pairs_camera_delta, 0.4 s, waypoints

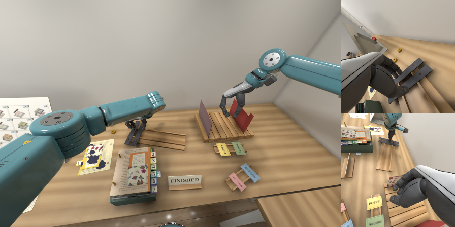R 252 4 505, 7 94 34, -79 -16 60, 12, tips 15 33 124, 21 60 125, 4 60 125. L -168 71 630, -3 72 70, 98 14 -10, 35, tips 15 -22 125, 21 -71 126, 4 -72 126. Base. Head -7 44. Camera 550, 0 -72 -69

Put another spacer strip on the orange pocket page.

R: position x=+60 y=-16 z=-3 rotation rx=+19.1 ry=-18.2 rz=-13.5 thumb thumb_x=+0 thumb_y=+1 thumb_z=+0 middle middle_x=+0 middle_y=+0 middle_z=+0 | L: position x=+0 y=+0 z=+0 grip=+1 thumb thumb_x=+0 thumb_y=+0 thumb_z=+0 index index_x=+0 index_y=+0 index_z=+0 middle middle_x=+0 middle_y=+0 middle_z=+0 | base forward=+0 left=+0 turn_left=+0.0
